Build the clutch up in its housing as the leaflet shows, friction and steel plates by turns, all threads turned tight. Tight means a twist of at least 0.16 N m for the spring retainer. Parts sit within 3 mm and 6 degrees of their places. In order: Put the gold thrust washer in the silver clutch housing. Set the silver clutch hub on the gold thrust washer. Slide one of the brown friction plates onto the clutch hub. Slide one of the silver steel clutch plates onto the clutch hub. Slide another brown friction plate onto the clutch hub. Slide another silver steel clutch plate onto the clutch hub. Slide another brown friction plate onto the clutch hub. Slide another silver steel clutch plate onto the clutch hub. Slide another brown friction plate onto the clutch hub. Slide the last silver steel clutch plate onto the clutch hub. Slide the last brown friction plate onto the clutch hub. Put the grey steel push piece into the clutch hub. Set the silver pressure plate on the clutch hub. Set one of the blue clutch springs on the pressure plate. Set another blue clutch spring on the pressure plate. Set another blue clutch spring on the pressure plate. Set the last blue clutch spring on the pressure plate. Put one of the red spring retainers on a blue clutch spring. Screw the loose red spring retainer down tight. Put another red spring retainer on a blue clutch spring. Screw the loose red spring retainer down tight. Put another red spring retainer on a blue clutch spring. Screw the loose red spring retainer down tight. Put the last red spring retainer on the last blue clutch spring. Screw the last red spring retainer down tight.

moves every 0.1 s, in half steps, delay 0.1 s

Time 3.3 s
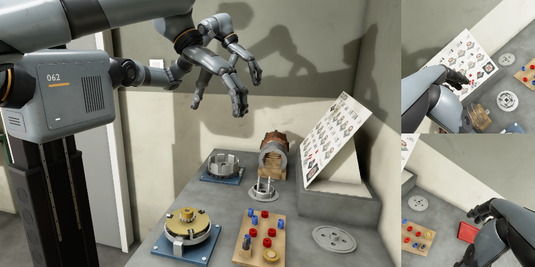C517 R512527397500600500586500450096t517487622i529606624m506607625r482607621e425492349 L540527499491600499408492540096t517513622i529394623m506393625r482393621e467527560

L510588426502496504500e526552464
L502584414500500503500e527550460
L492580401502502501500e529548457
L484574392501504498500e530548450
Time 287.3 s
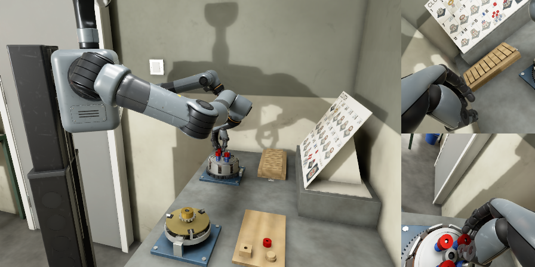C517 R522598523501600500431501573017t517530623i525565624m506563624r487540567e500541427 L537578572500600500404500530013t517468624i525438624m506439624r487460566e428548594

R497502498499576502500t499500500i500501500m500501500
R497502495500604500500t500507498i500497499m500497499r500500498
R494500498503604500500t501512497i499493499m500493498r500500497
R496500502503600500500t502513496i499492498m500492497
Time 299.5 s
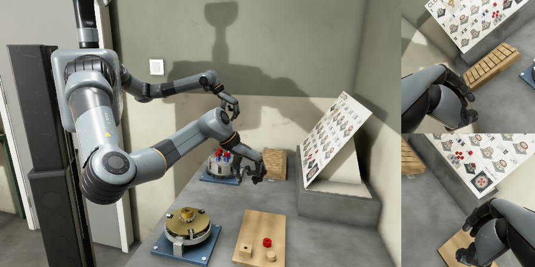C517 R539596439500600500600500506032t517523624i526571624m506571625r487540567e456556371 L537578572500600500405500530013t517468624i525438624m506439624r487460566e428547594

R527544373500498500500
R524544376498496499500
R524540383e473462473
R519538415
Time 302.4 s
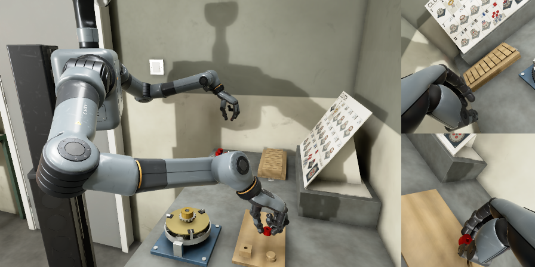C517 R545609406500600500599500516015t517530623i525562625m506562624r487540559e444542359 L537578572500600500404500530013t517468624i525438624m506439624r487460566e428547594

R487450612499432502500t501510497r500501498
R486454624499426502500t502511497m500496499r500501499
R484456626502424501500t502513496i499491497m500495498r500501499
R484460626502424501500t502514496r500501499
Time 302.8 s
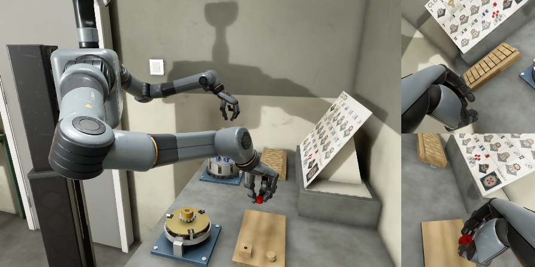C517 R543599427500600499584501555015t517531623i525562625m506562624r487542557e453535359 L537578572500600500404500530013t517468624i525438624m506439624r487460566e428547594

R483462627502424501500
R484468626502424501500
R485474628502424501500
R485482628502424501500
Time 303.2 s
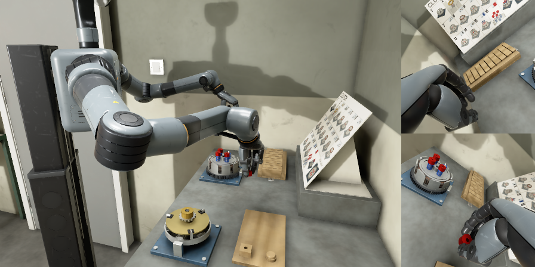C517 R540591453500600499541501591014t517531623i525562625m506561624r486543556e469536367 L537578572500600500404500530013t517468624i525438624m506439624r487460566e428547594

R485486628502424501500
R485494628500424500500
R485498628500424500500
R484502626500426500500
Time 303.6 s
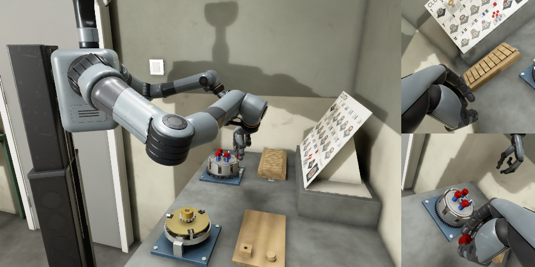C517 R536589484500600499478501598014t517531623i525562625m506561624r486543556e492543396 L537578572500600500404500530013t517468624i525438624m506439624r487460566e428547594

R484506626500426500500
R485508621500428500500
R486508611500434500500
R488514580501454498500
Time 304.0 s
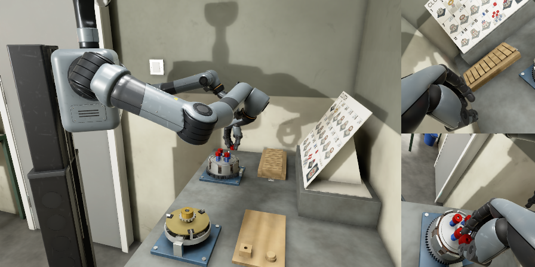C517 R534590508500600499435501576014t517531623i525562625m506561624r486543556e500541421 L537578572500600500404500530013t517468624i525438624m506439624r487460566e428547594

R494518543501474498500
R499514514501488498500
Rt501511497m500497499
Rt501509498i499493498m500498500
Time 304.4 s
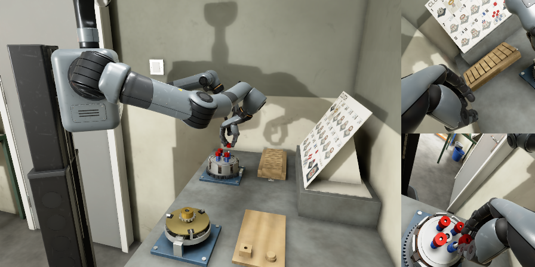C517 R532593520500600499418501558014t517531623i525562625m506561624r486543556e500538440 L537578573500600500404500530013t517468624i525438624m506439624r487460566e428547594

hold
Rm500498499
hold
hold
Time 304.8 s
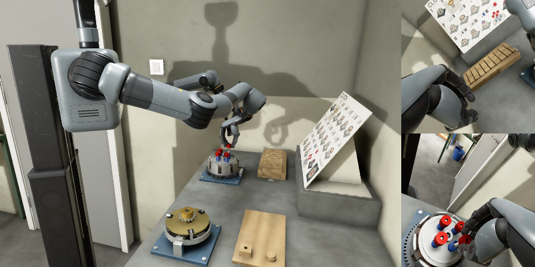C517 R532593520500600499419501558015t517531623i525562625m506562625r486543556e500538440 L537578572500600500405500530013t517468624i525438624m506439624r487460566e428547594

R500498500
hold
hold
hold
R497510500499500502500
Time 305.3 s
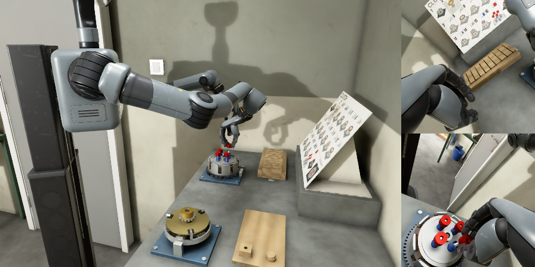C517 R532593520500600499419501558015t517531624i525562625m506562624r486543556e500538440 L537578572500600500405500530013t517468624i525438624m506439624r487460566e428547594

R496520499497500500500
R497520498
R500514500
R500510500
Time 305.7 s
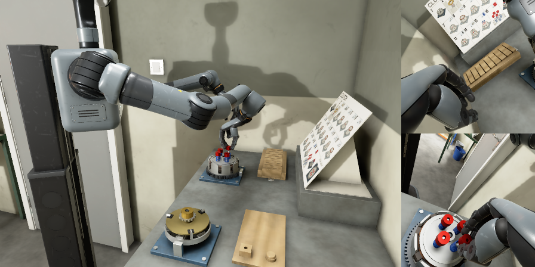C517 R531596520500600498419501558015t517531624i525562625m506562624r486543556e500539440 L537578572500600500404500530013t517468624i525438624m506439624r487460566e428547594

R500508500
R500508500
R500508500
hold
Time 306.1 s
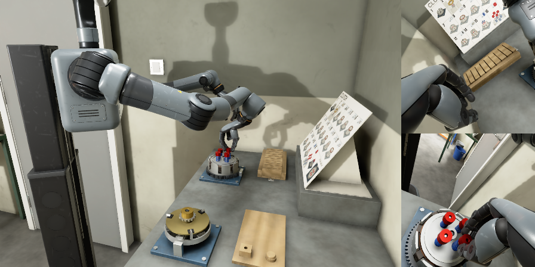C517 R531598520500600498419501558015t517531624i525562625m506562624r486543556e499539441 L537578572500600500404500530013t517468624i525438624m506439624r487460566e428547594

R500500500
hold
hold
R500500500501550498500
R501500498504598498500e494542383
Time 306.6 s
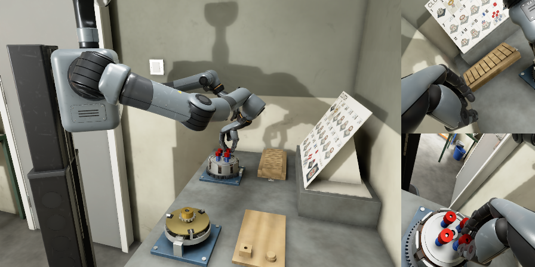C517 R531599520500600498419501558015t517530624i525562625m506562624r486543556e499540441 L537578572500600500404500530013t517468624i525438624m506439624r487460566e428547594

R498498496504612498500t501511497
R497498498503608500500t501513496i499491497m500497499
R497500500503606500500t501514496i499490497m500495499
R499500502503604500500t502513496m500494498
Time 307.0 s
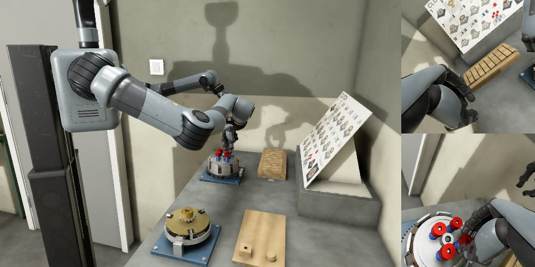C517 R531599519500600499481501598015t516531623i525562625m506563624r486543556e496548419 L537578572500600500405500530013t517468624i525438624m506439624r487460566e428547594

R499498502501608498500e457558486
R499500502501614498500t503513496
R499500502501620498500
R499498502498622499500
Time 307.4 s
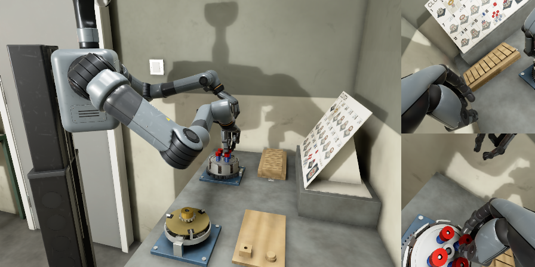C517 R531599520499600500557501582014t516531623i525562625m506562624r486543556e488559415 L537578572500600500404500530013t517468624i525438624m506439624r487460566e428548594

R500498503498620499500t501507498i500494498m500497499
R499500502498620499500t500501500i500499500m500499500e486508598
R499496502498576499500t500499500i500501500m500501500
R498492499497484498500t500499500i500502500m500502500
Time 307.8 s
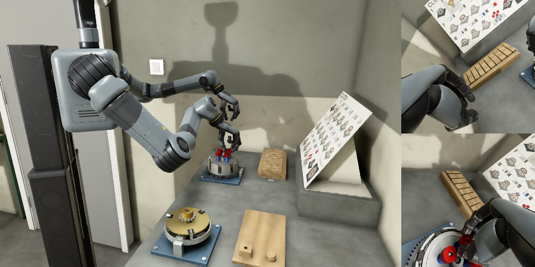C517 R531599520499600501600501507016t516530623i525563625m506562625r486543556e481567432 L537578572500600500404500530013t517468624i525438624m506439624r487460566e428547594

R498492496498410499500t500498500i500502500m500502500
R499492494500382500500i500502500
R498492496500380500500m500501500
R500494500500380500500
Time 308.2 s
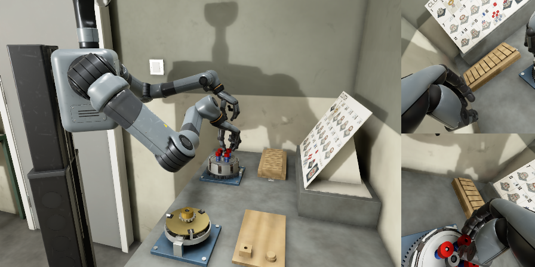C517 R531597520499600499588501548020t516528624i525565625m506565625r486543556e485564422 L537578572500600500405500530013t517468624i525438624m506439624r487460566e428547594

R502498501502382501500
R503498500502388501500i500501500
R502498497502394501500r500499503
R502500497502394501500t501500500r500499505
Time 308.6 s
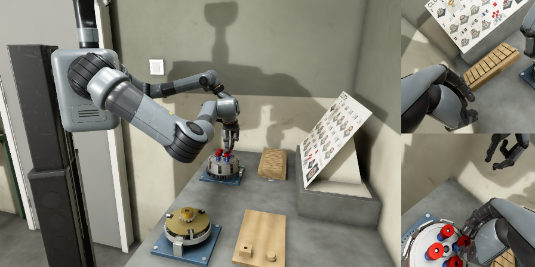C517 R531597520500600499520501598021t516528624i525566625m506566625r486543556e494551414 L537578572500600500404500530013t517468624i525438624m506439624r487460566e428547594

R503502500502394501500t501502500i500496500m500498500r500498510
R503506502500390503500t501505500i499493500m500495500
R500506503500390503500m500499499
R499504502499460502500t500502500i500497499m500498499r500500501
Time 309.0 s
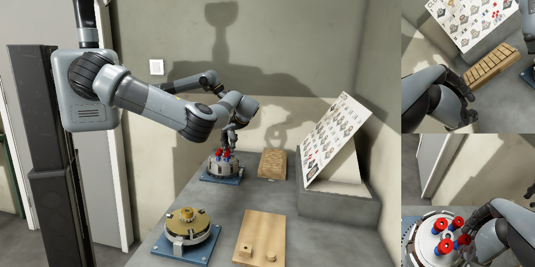C517 R532598519501600500444501583018t517530624i525565626m506564625r487540565e500542428 L537578572500600500404500530013t517468624i525438624m506439624r487460566e428547594

R498502499499554502500t501507497i500495497m500497498r500500498
R498500493500602500500t501514495i500494497m500494498r500500497
R497498495501608498500t502516495i499493498m500494498r500500497
R494498501500604500500t503514496i499492498r500500497
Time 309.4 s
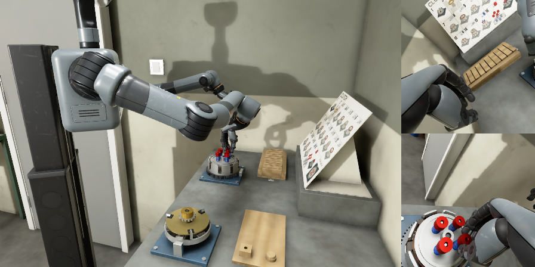C517 R532599520500600499458501591015t516531623i525563625m506562624r487540565e499544424 L537578573500600500404500530013t517468624i525438624m506439624r487460566e428547594

R495500503502602501500i499491497r500500497
R495500503503602500500i499490497r500500497
R495498503501608498500r500500497
R495498503501614498500
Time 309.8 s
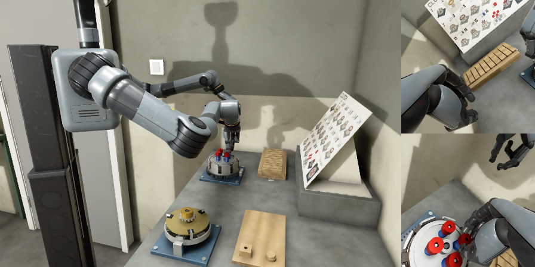C517 R531599519499600499532501595014t516532623i525563625m506562624r487540561e493551413 L537578573500600500405500530013t517468624i525438624m506439624r487460566e428547594

R496498505501618498500r500501497
R498498506501622498500t502510497i499493498m500496498r500501498
R499498504500622497500t501503499i500498499m500499499r500500501
R499496504500604497500t500499500i500501500m500501500
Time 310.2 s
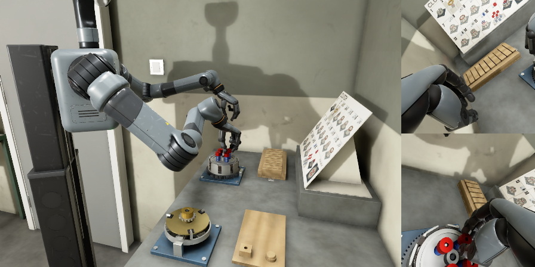C517 R531599520498600500593502537014t516532623i525563625m506562624r487541558e485563424 L537578572500600500405500530013t517468624i525438624m506439624r487460566e428547594

R499492504500522497500i500502500m500502500
R499490502500434497500t500499500i500502500m500502500e523484439
R499490494500390500500e533470404
R499490494502380501500e534458409
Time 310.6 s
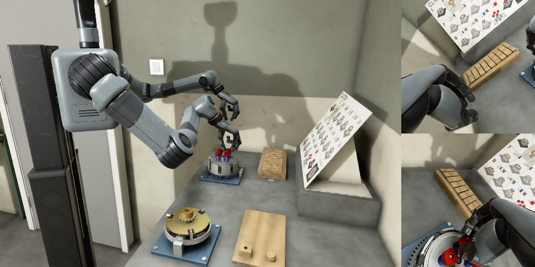C517 R531598521500600499598501519019t516530623i525565625m506564624r487541560e484565429 L537578573500600500404500530013t517468624i525438624m506439624r487460566e428547594

R501492498502378501500e537448427
R500498500502382501500e541438451
R500498503502388501500
R503496500502396501500
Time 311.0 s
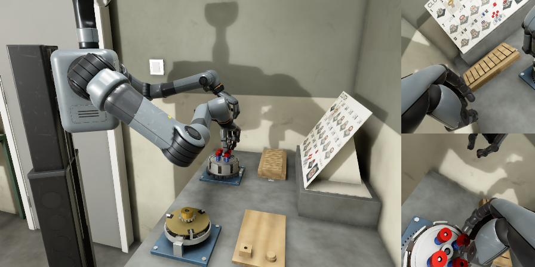C517 R531597520500600498547502588020t515529623i525567625m506565624r487541560e492554414 L537578572500600500404500530013t517468624i525438624m506439624r487460566e428548594

R504498498503400502500
R503500500503398502500
R500504503500392503500t501503501m500501501r500499507
R500506503499386502500t501504501
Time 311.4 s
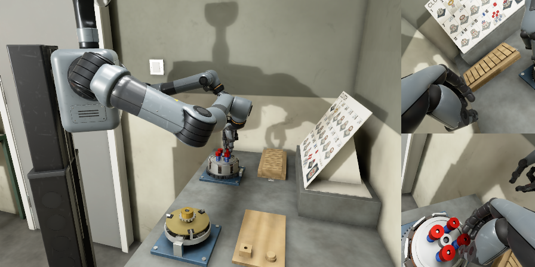C517 R532597519501600499472501596020t515529623i525567625m506565624r487541560e499543419 L537578572500600500404500530013t517468624i525438624m506439624r487460566e428547594

R499506502500418503500t501501500
R497502500500508503500t501504498i500497499m500497499r500501500
R496500499500584500500t502510496i500494498m500494497r500500497
R494500495500608500500t502515495i499493498m500493497
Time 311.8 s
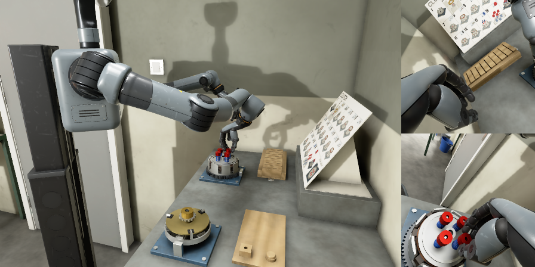C517 R532599520500600499433500574019t516530624i525566624m506565625r487540566e501540432 L537578573500600500404500530013t517468624i525438624m506439624r487460566e428547594

R494498498500608500500t502513496r500500497e470546419
R496498502500606500500i499493499r500500497
R496498505503606500500i499492498r500500497e458558466
R496498505501610498500r500500497
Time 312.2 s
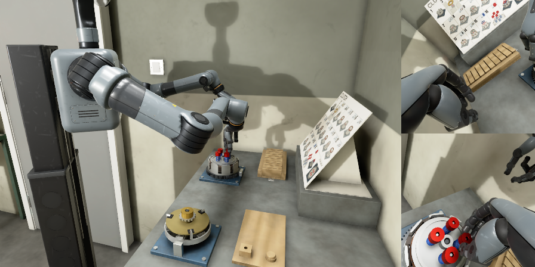C517 R531599519499600498515502599014t516533622i525565624m506563623r487540562e493551413 L537578572500600500405500530013t517468624i525438624m506439624r487460566e428547594

R498498503501618498500m500495499r500500497
R499498504502622497500
R499498504502622497500t503511497r500501498
R499498504500622497500t501505499i500497499m500498499r500501500
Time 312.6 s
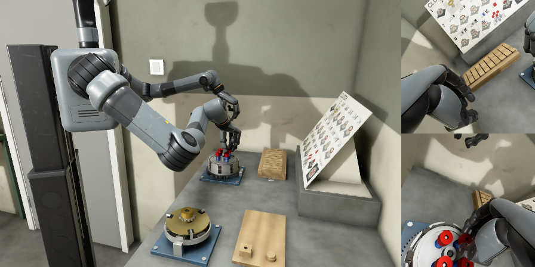C517 R531599520499600499578501562013t516533623i525564624m506562624r487540559e486562419 L537578572500600500405500530013t517468624i525438624m506439624r487460566e428547594

R501498506498618499500t499500500i500501500m500501500r500500501e489506601
R500494503500550497500t500499500m500502500
R500490500500456497500i500501500
R500490497500398500500i500501500
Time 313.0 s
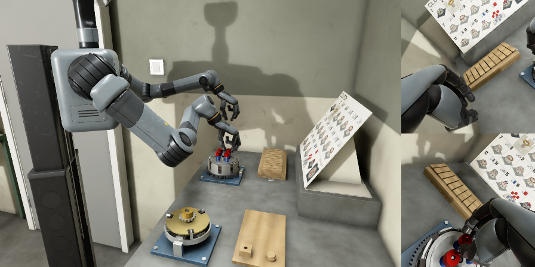C517 R531598521499600500600501498017t515531623i525565624m506564624r487540559e483565434 L537578573500600500404500530013t517468624i525438624m506439624r487460566e428547594

R498490496500382500500i500500501
R500492497502380501500i500499500
R500496500502380501500
R502498501502386501500
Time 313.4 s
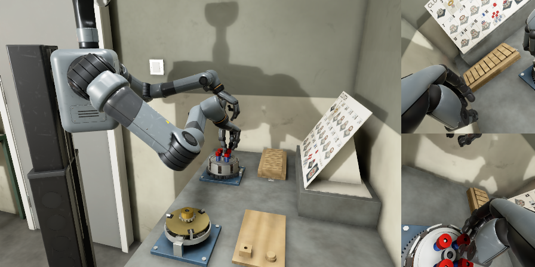C517 R531597520500600498570501572018t516531623i525566625m506564624r487540559e488559417 L537578572500600500405500530013t517468624i525438624m506439624r487460566e428547594

R503498500503396502500
R504498498503400502500
R504500498502398501500
R502502501502394501500t501500501i500501500m500499501r500500508
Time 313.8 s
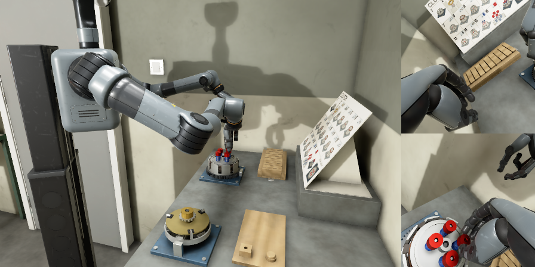C517 R531597519501600499497501600017t516531623i525565624m506564624r487540559e497546415 L537578572500600500404500530013t517468624i525438624m506439624r487460566e428547594

R500506503499388502500t501500500i500499500m500501500
R499508502499392502500t501504499i500497499m500498499r500500505
R500504500500430503500t501506498i500496499r500501498
R498500499t501507498i500496499m500497499r500500497
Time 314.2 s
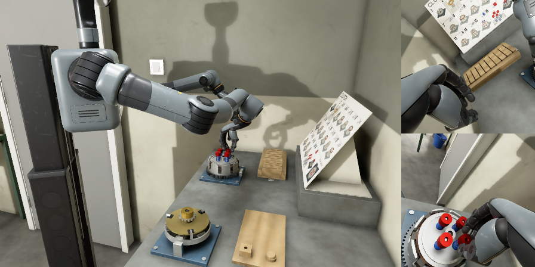C517 R532599520501600500426501567017t517531623i525565624m506564624r487540566e501539435 L537578572500600500404500530013t517468624i525438624m506439624r487460566e428547594

R498498499498496499500t500508498r500500497
Rt500508498i500496499m500496499r500500497
R498500499500508500500t500509497
R499500502500550500500t501510497i500495499m500495498r500500497
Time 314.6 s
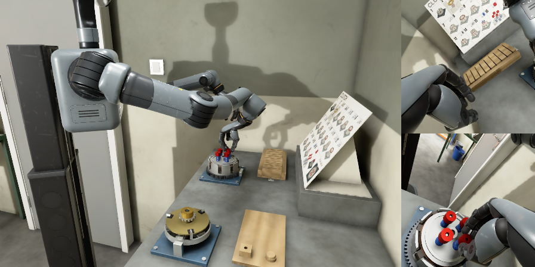C517 R532599519500600500419500558015t517533623i525564624m506564624r487540562e501538440 L537578572500600500404500530013t517468624i525438624m506439624r487460566e428547594

R497500500498594499500t501511497m500495498r500501497
R497500498501610498500t501512497i500495499
R496500499503606500500t501513496m500495498r500501498e477536410
R496500502502604501500e466548437
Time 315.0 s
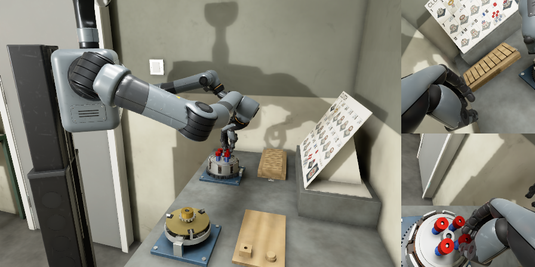C517 R531599519500600499462501593014t516533623i525564624m506563623r487541559e499543422 L537578572500600500405500530013t517468624i525438624m506439624r487460566e428547594

R498500503500604500500
R498500503501608498500t503512496i500494498m500493498r500501499
R498500503501614498500
R498500503501618498500
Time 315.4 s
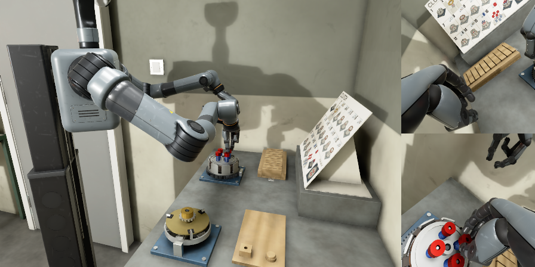C517 R531599520499600499539501592013t516533623i525564624m506563624r487542557e492554413 L537578572500600500405500530013t517468624i525438624m506439624r487460566e428547594

R499500504500620497500
R500500503498620499500t501507498i500497499m500497499
R500500503498622499500t500501500i500499500m500499500e479516603
R500496503497576498500t500499500i500501500m500501500
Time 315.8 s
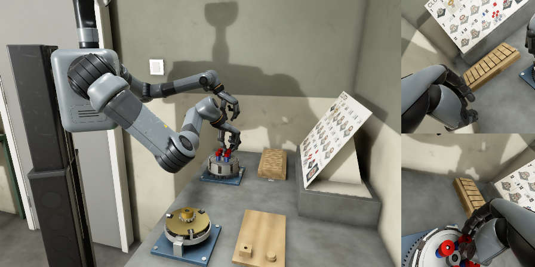C517 R531598520499600501596501528014t517533623i525564624m506563624r486543557e483566426 L537578572500600500404500530013t517468624i525438624m506439624r487460566e428547594

R500494500497482498500t500499500i500502500m500502500
R500492497498410499500
R499492494500384500500i500501500
R499492494500380500500i500498500e536452416
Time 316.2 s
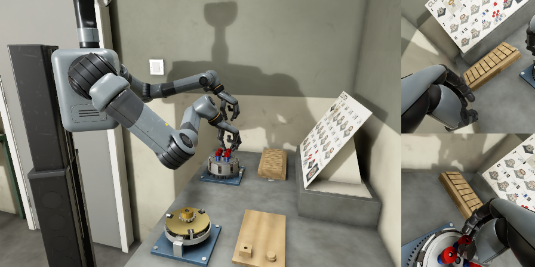C517 R531598521500600500596500528018t516531623i525565624m506566624r486543557e484564427 L537578573500600500404500530013t517468624i525438624m506439624r487460566e428547594

R501496498500378500500i500498500m500499500
R503498500500382500500t500498500i500499500r500499502
R504500498502392501500i500501500m500500501r500499505
R504498498502398501500t500498500m500501500r500499505
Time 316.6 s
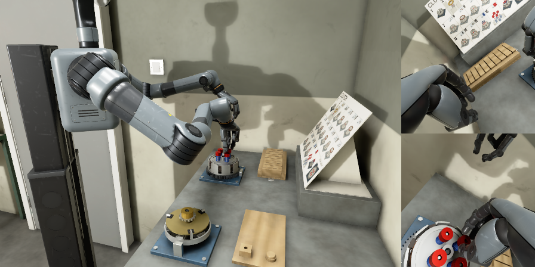C517 R530597520500600499539501592017t516531623i525564624m506565624r486542557e492552413 L537578572500600500404500530013t517468624i525438624m506439624r487460566e428547594

R504500498500398503500t500498500r500499505e531460545
R503502500499396502500t500499501i500501501m500499500r500499506
R502504501500388503500t500503501i500497501m500496501
R503506502500386503500m500501500
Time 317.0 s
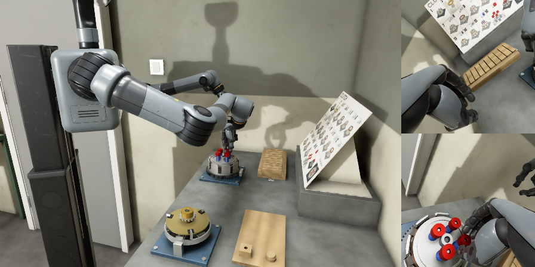C517 R531598519501600499455501590021t516529623i525566625m506565625r487540565e500541427 L537578572500600500404500530013t517468624i525438624m506439624r487460566e428548594

R499504502502452501500t501501499i500499499m500499499
R497502500500546500500t501504498i500497498m500498498r500500499
R498500496500598500500t501512496i500496498m500494498r500500497
R495500493500608500500t501515496i500494499m500494498
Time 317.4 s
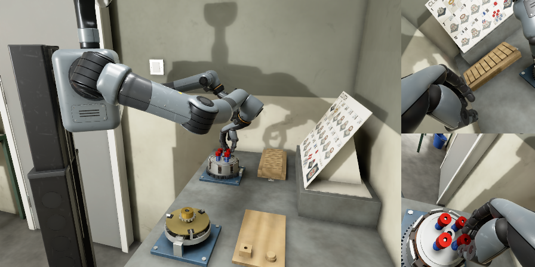C517 R532599520501600499448501585017t516530623i525564624m506563624r487541566e500543424 L537578573500600500404500530013t517468624i525438624m506439624r487460566e428548594

R494500498500606500500t502514496i499493498r500500497e468546428
R495500503502604501500i499492498m500494498r500500497
R496500505502606501500t503512497r500500497
R495500503501612498500r500500497e453566508
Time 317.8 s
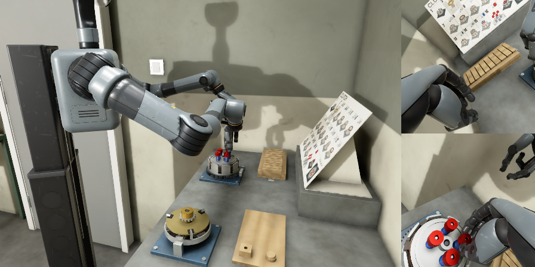C517 R531599519499600499514501599014t515533623i525564624m506562623r487541563e495550414 L537578572500600500405500530013t517468624i525438624m506439624r487460566e428548594

R495500503500618497500t504512496r500500497
R498500503500620497500
R499500504498622499500t502509498i500495499m500496499
R499498504498622499500t500503500i500498500m500499500r500500501e476524601
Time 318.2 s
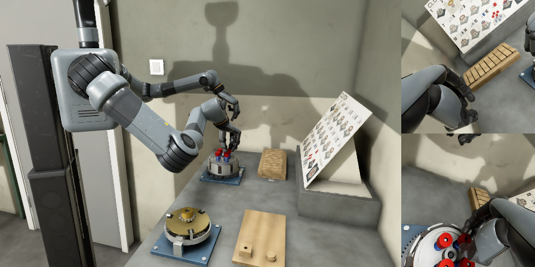C517 R531599520499600500584501555014t516533623i525564625m506562623r487541559e485563420 L537578572500600500405500530013t517468624i525438624m506439624r487460566e428547594

R499496504498598499500t499500500i500501500m500501500e498496583
R500494503498512499500t500499500i500501500m500502500
R500492500498426499500t501499499i500502499m500502499
R498492496498388499500
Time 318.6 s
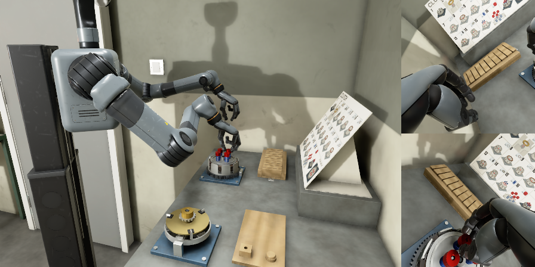C517 R531598521499600501600501502018t515531623i525565625m506564624r487541560e483565432 L537578573500600500404500530013t517468624i525438624m506439624r487460566e428547594

R498492496500380500500i500500499
R501494498500378500500i500499500
R503498500500382500500t500498501r500500501
R503498500502390501500i500500501m500500501r500500504
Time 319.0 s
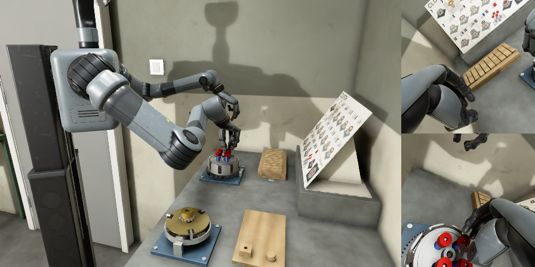C517 R530597520500600499554501584018t516531623i525566624m506565623r487541560e492554413 L537578572500600500404500530013t517468624i525438624m506439624r487460566e428547594

R504498498502396501500t501498501m500501501r500500505
R505500497502398501500r500500504
R503502500500398503500t501499500r500500503
R502504501499392502500t500505500i500495500m500496500
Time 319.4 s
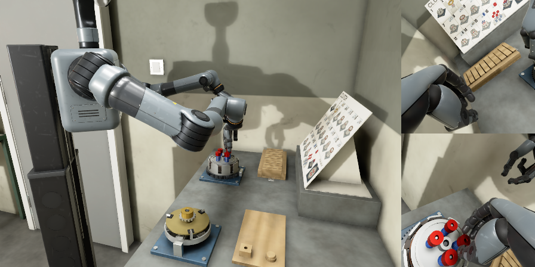C517 R531597519501600499489501599021t516528624i525566625m506566624r487540565e498545416 L537578572500600500404500530013t517468624i525438624m506439624r487460566e428547594

R502506504499384502500t500505500i500499500m500499501
R500506503500426503500t500504499i500498499m500499500
R497504500500518503500t501507497i500496498m500498498r500500498
R497502498499588502500t502513495i499493498m500495497r500500497
